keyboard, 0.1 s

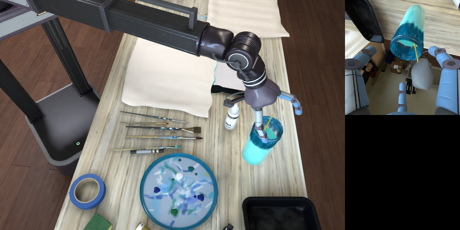R 276 621 392, 49 84 -23, 48 -4 88, 124, tips 0 -70 147, 60 35 147, -60 35 146. Camera 862, -2 83 55, 100 2 0

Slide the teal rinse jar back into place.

> a1 f4 q1 j2
